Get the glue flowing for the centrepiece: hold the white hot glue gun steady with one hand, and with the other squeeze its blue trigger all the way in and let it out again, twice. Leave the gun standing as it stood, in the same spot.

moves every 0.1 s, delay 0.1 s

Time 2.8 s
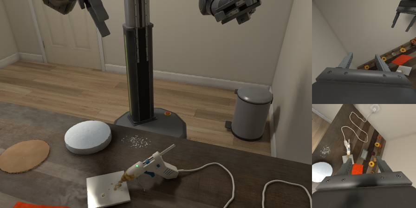C532 R474536391546574451508442419075e425531478 L546534418459487410420553529068e558553540

R510485482508510490500
R507489488505506493500
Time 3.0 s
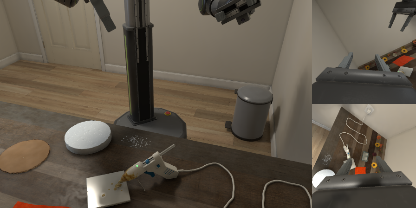C532 R476533386548574453497448415075e430526475 L546534418460487409420553528068e557553540

R503493495502503497500
hold
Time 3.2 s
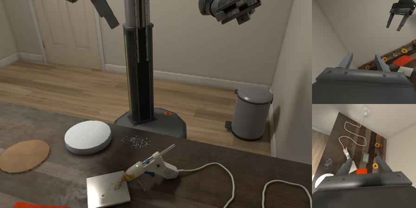C532 R477531384549574454494450414075e431523473 L546534418459487409420553528068e557553540

R500499502
hold
hold
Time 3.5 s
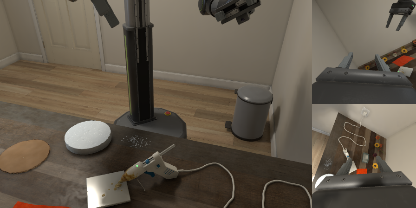C532 R477531384549574453493450414075e431523473 L546534418459487410420553528068e557553540

hold
L500498504
R500498504 L500497505
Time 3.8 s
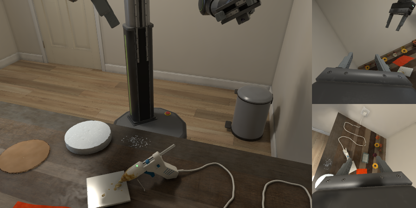C532 R477531384549574453494450414075e431523473 L546534418459487410420553528068e557553540

L500497505
R500498503
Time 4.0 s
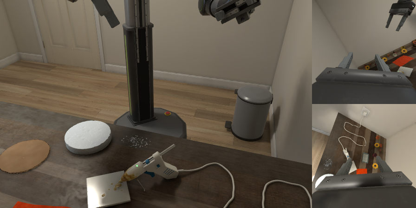C532 R477531384549574453494450414075e431524474 L546534419459487410420553528068e557554540

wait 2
R501499502 L500499503
R501502503e504501499 L500502503e502500497
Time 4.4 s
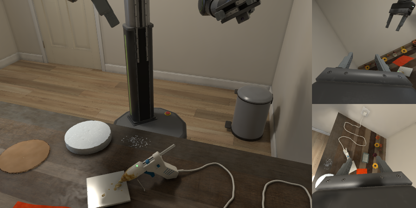C532 R477531384549574453494450414075e431524474 L546534419459487410420553528068e557554541

R501506503e504506499 L500506503e502504497
R500510502e504509499 L501509502e502508497
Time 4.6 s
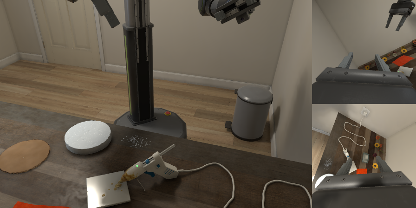C532 R477532385549574453494450414075e431525474 L546535419459487410420553528068e557555541

R500513502e504512498 L501512502e502511497
R500516502e504515499 L500516502e502515497
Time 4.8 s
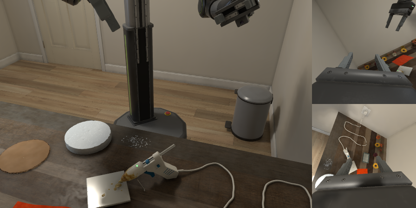C532 R477535385549574453494450414075e431529474 L546538419459487410420553528068e557558541

R501520502e504519499 L500520503e501518498
R501522502e504520499 L500523503e501519498
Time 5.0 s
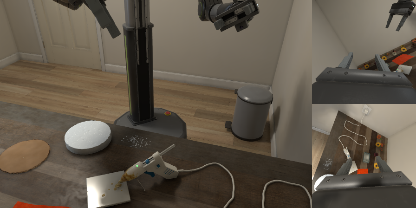C532 R477539385549574453494450414075e431533474 L546542419459487410420553528068e557563541

R500524502e503521500 L500524503e501518498
R500521502e503519499 L500521502e501517498
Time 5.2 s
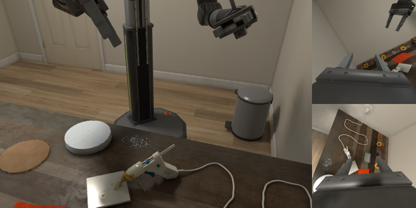C532 R477545385549574453494450414075e431538474 L546548419459487410420553528068e557568541

R501520502e504519499 L500519502e502517497
R501519502e504519499 L500518503e502517497
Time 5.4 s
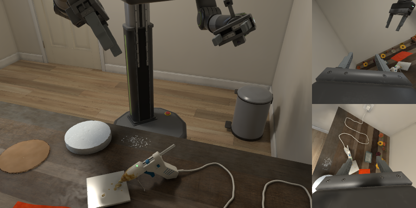C532 R477549385549574453494450414075e431541474 L546552419459487410420553528068e557570541

R500519502e503518499 L501519503e502517498
R500517502e503517499 L501518503e502517497
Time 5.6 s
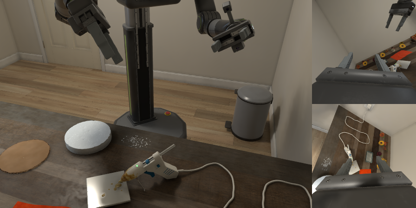C532 R477555385549574453494450414075e431548474 L546557419459487410420553528068e557577541

R500518502e503518499 L500518502e501517497
R500519502e504519499 L500519502e501517497
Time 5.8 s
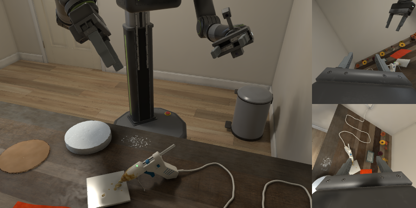C532 R477558385549574453494450414075e431550474 L546561419459487410420553528068e557579541

R500519502e504519499 L500519502e501517497
R501519502e504519499 L500519503e501518498
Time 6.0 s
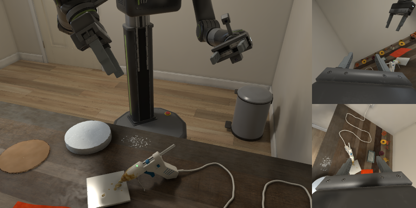C532 R477564385549574453494450414075e431557474 L546567419459487410420553528068e557586541

R501518502e504518499 L500518503e501518498
R501518502e504518499 L500518503e501517498
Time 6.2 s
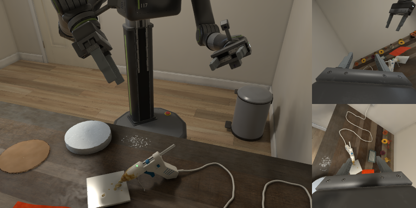C532 R477568385549574453493450414075e431561474 L546571419459487410420553528068e557591541

R500518502e503518499 L500517502e501516497
R500519502e503519499 L500519502e501517497
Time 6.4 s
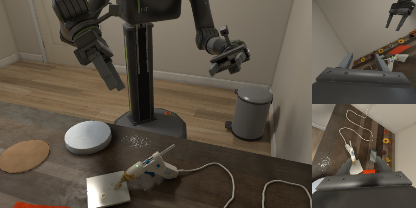C532 R477573385549574453493449414075e431566474 L546575419459487410420553528068e557595541

R500519502e503519499 L500519502e501518498
R500520502e503519499 L500520502e501518498
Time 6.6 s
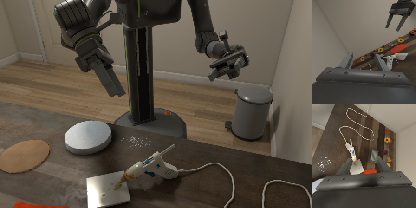C532 R477576385549574453494449414075e431568474 L546579419459487410420553528068e557597541

R500518502e503518499 L500518502e501517498
R501519502e503518499 L500519503e501517498
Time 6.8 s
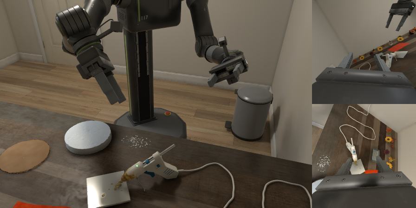C532 R477582385549574453494450414075e431575474 L546585419459487410420553528068e557604541

R501518502e504518499 L500518503e501517498
R501519502e503518499 L500518502e501517498
